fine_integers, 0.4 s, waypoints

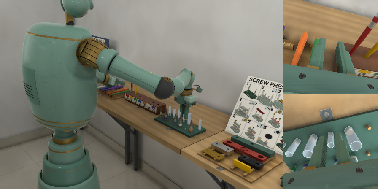R 516 -346 45, 1 0 -100, 1 -100 0, 16. L 471 164 106, 93 1 -37, 1 -100 0, 21. Base. Camera -523 -1304 647, 58 74 -33, 79 -62 1
51553,-34635,4532,31394,118,88,1638,47114,16359,10608,-25971,-100,-17622,2070,0,0,0

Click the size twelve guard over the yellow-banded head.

51582,-34704,5220,31392,115,87,0,47119,16375,10607,-25984,-92,-17591,2070,-1,-1,-1
